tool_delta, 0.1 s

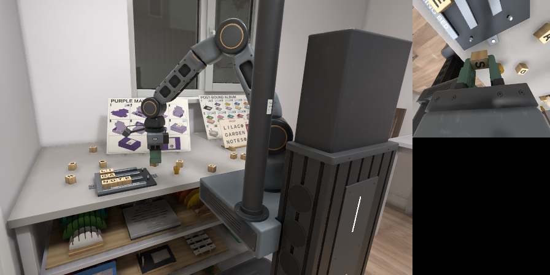R -176 293 784, 1 100 0, -21 0 98, 28. Base. Camera 1119, 1 26 97, 100 -3 0

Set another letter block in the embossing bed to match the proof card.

R543477504501501478495 B500500500
